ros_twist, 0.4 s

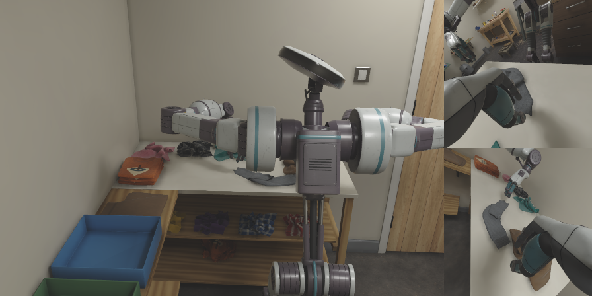R 568 -133 945, 0 0 -100, 63 78 0, 32, tips 21 32 153, 30 84 154, 6 84 154. L 695 294 881, 2 4 -100, 64 77 5, 31, tips 21 -32 154, 30 -83 154, 5 -83 155. Base. Camera -1295 239 1815, 91 6 -41, 6 -100 0

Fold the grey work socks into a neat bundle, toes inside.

right_twist: {linear: {x: 0.000, y: 0.000, z: 0.000}, angular: {x: 0.00, y: 0.00, z: 0.00}}
right_gripper: {position: 0.032}
right_thumb: {thumb_x: 0.000, thumb_y: 0.000, thumb_z: 0.000}
right_index: {index_x: 0.000, index_y: 0.000, index_z: 0.000}
right_middle: {middle_x: 0.000, middle_y: 0.000, middle_z: 0.000}
left_twist: {linear: {x: 0.004, y: -0.035, z: -0.041}, angular: {x: -0.04, y: 0.05, z: -0.07}}
left_gripper: {position: 0.031}
left_thumb: {thumb_x: 0.000, thumb_y: 0.000, thumb_z: 0.000}
left_index: {index_x: 0.000, index_y: 0.000, index_z: 0.000}
left_middle: {middle_x: 0.000, middle_y: 0.000, middle_z: 0.000}
cmd_vel: {linear: {x: 0.000, y: 0.000}, angular: {z: 0.000}}
